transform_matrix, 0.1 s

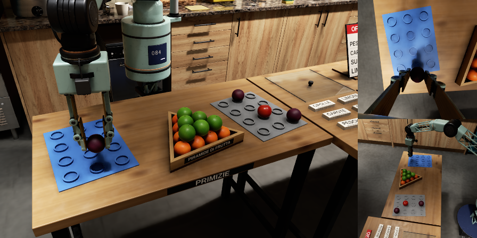R 886 -628 118, 1 -1 -100, 37 93 0, 51. Base. Camera 1545 -790 591, -70 47 -53, 55 84 2
matrix: -0.930 0.367 0.009 0.886 0.367 0.930 -0.007 -0.628 -0.011 -0.003 -1.000 0.118; gripper: 0.051
base: 0.000 0.000 0.000

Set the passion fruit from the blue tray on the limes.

matrix: -0.930 0.367 0.002 0.894 0.367 0.930 0.003 -0.579 -0.001 0.003 -1.000 0.136; gripper: 0.049
